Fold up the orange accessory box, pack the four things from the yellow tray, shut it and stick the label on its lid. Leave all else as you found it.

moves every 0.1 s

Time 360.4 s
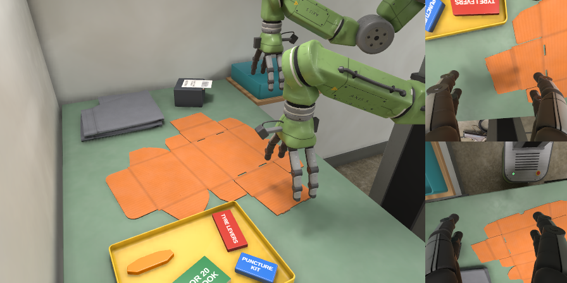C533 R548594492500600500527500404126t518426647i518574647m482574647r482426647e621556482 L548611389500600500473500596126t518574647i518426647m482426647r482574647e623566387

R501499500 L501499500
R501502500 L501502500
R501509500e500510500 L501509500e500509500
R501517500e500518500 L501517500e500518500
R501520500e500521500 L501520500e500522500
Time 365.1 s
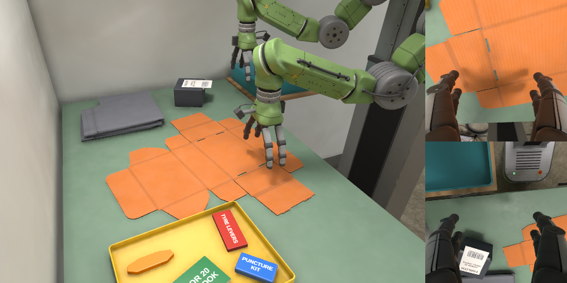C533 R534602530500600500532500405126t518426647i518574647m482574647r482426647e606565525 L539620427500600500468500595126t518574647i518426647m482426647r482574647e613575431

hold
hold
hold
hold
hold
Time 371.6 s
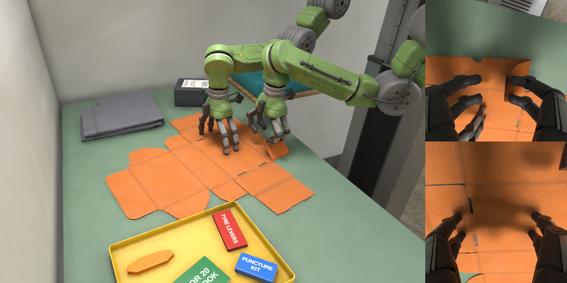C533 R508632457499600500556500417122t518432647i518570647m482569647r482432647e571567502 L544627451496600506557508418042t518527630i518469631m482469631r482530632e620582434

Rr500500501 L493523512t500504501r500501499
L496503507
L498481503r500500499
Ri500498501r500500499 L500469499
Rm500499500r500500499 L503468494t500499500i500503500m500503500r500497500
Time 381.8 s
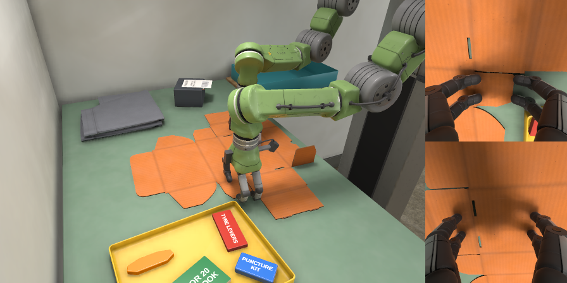C533 R529632462499600500531500405120t519432647i518568647m482567647r482432647e588573512 L522635402497600507533508406049t519534631i518469630m482469631r482533631e597572420

Ri500497501m500501500 L499493504t500494499i500506498m500506498r500492498
Rr500503501 L499491505
L498488507t500493498i500504499m500504499r500491497
L497484510t500495498i500501500m500501500r500493498
Rt499503501 L496481514t500496499i500498501m500498501r500495499
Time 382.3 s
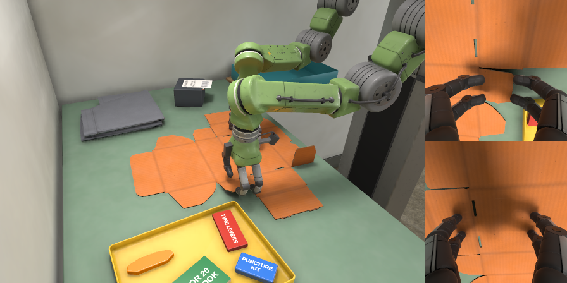C533 R529632462499600500530500405120t519432647i518568647m482568647r482432647e588573512 L522630403497600507533508406042t519534632i518475629m482475629r482533631e597571420

Ri500498501 L495481518i500497501m500497501r500496499
Rr500502501 L494483523t500497500i500496501m500497501r500497499
L492486528m500497501
L490492532t500498500m500498500r500498500
L490499535t500497500m500498500r500497500
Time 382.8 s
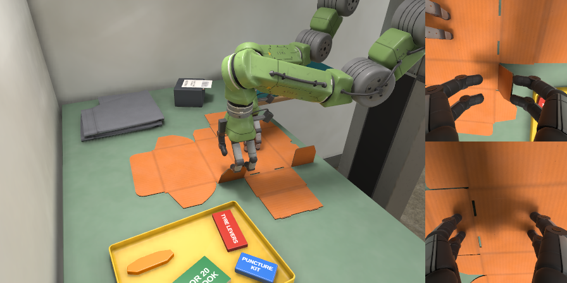C533 R529632462499600500530500405120t518432647i518568647m482568647r482432647e588573512 L518620413497600507533507406045t519533630i518471630m482472630r482531629e594570424

Rt499503500m500501499 L490508534
L490516532i500499500r500500501
L492523527
Ri500498501r500500501 L493527522
Rt500501500 L493527518t500502501i500498501m500498501r500503502
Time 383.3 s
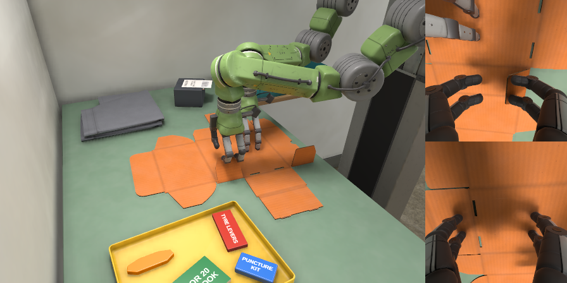C533 R529632462499600500530500405120t518433647i518569647m482569646r482433647e588573512 L513627429498600507533507406044t519530630i518470630m482470630r482529630e591569429

Rr500500501 L495523513
Rt500500501r500501500 L497504508m500499500r500502501
Rt501500501r500501500 L499481503
Rt501499501r500500499 L500465497r500501500
L505463490
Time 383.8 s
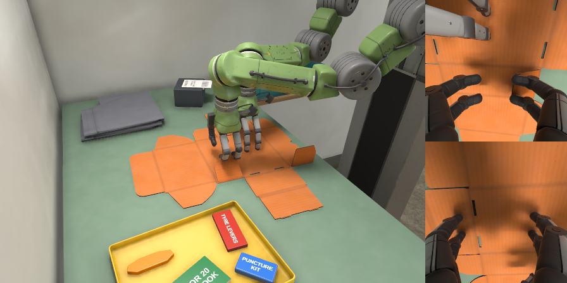C533 R529632462500600500530500405119t518433647i518568647m482569646r482432647e587573511 L512626432497600508533508406047t519531631i518469631m482469631r482532631e590568430

Ri500499500 L513469477
Rt500498499 L521479466r500499500
Rr500499500 L527490459
Ri500500501 L530497457
Rt500498500m500500501 L532503457
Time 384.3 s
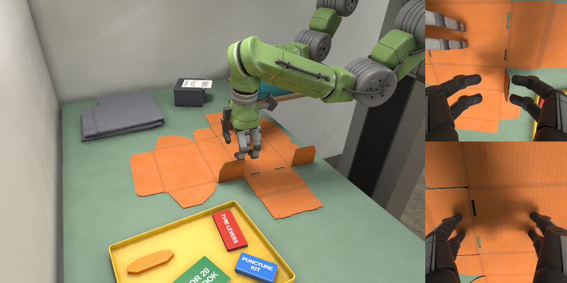C533 R529632462500600500531500405119t518432647i518568646m482569646r482432646e587573511 L521615417497600508533509406047t519531631i518469631m482469630r482531631e598571424

Rr500500501 L533506458
Ri500501500 L536510460
Rm500499500 L537513463
Rt500498500 L538516467
Rt500497500 L538518469
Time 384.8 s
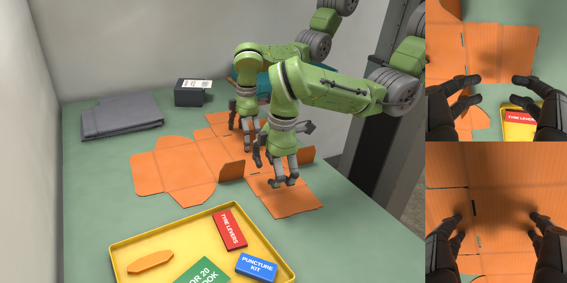C533 R529632462500600500531500405119t518432647i518567647m482569647r482431647e587573512 L542620395497600508533509406047t519531631i518469631m482469630r482531631e611576421

Ri500502500 L536519472
L531519477
Rt500497499 L520522486
Ri500503500 L510525495
L502522500
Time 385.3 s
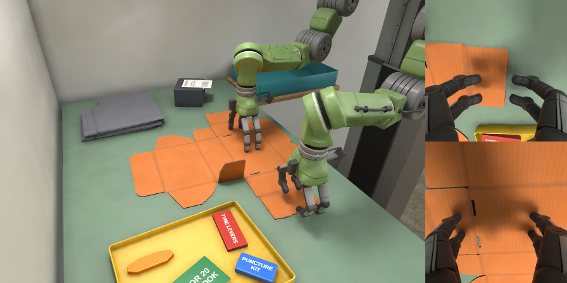C533 R529632462500600500531500405122t518430647i518568647m482569647r482431647e587573512 L555631385497600508533509406047t519531631i518469631m482469630r482531631e620579422

Rt500499499i500503500 L499517503
Rr500499500 L497511506
Rt500501500 L497506507
Ri500503499 L497503508
Rt500502501 L497503510
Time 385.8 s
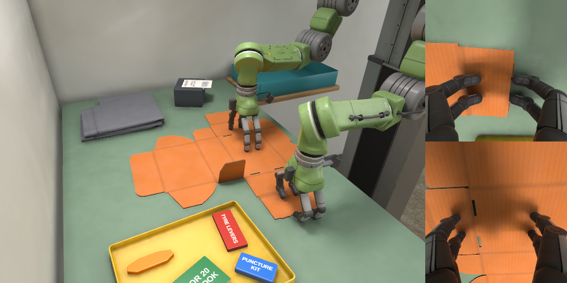C533 R529632462499600499531500405123t518430646i518568647m482569647r482432647e588573512 L555636387497600507533508406048t519533631i518469631m482469630r482531631e621579423

Lt500498500
hold
L499503505t500494499
Rt500502501r500499500 Lt500493499r500498500
Lt500492499
Ri500504499 L499500504t500491499r500497500
Rt500503500 L499496504t500490499
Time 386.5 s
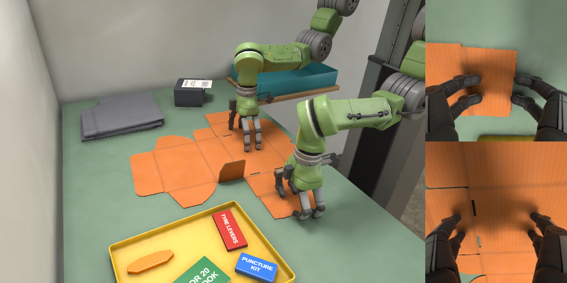C533 R529632462499600500531500405122t518430647i518568647m482569647r482431647e588573512 L554636388498600507532507406051t519535631i518469631m482469630r482533631e621579423

L499492505r500497499
Ri500502500 L498488506t500489497r500497499
Rt500503501m500501500 L497483509
L496479512t499488497
Rt500504501i500499500r500501500 L494475518t499488496
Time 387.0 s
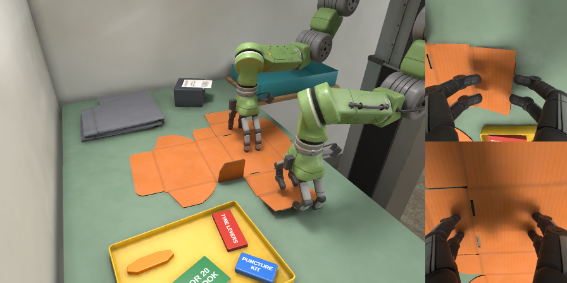C533 R529632462499600499531500405126t518429646i518572646m482569646r482429646e588573512 L554628389497600507532507406050t518535632i518469631m482469630r482530630e621578423

Rt500505501r500502500 L492475524t500487496r500499500
Rt500506502i500498501 L488477534t500486495r500501500
Rr500503501 L487481539
Ri500497501r500504501 L494487520503499500500t500488498
Rt500507503m500500501 L504492489504499501500t500496501
